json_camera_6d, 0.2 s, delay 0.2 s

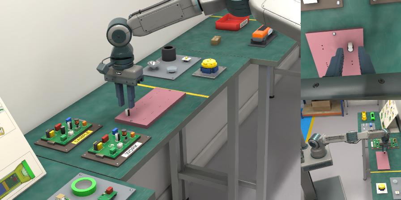R -72 9 1514, 7 90 43, -86 -17 49, 25. Camera 700, -7 -90 -42
{"arm": {"position": [-0.072, 0.009, 1.514], "rotation": [-0.512, 0.403, -0.759, -0.857, -0.170, 0.487], "gripper": 0.025}}

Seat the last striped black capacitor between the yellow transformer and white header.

{"arm": {"position": [-0.070, 0.024, 1.520], "rotation": [-0.512, 0.403, -0.759, -0.856, -0.171, 0.487], "gripper": 0.025}}
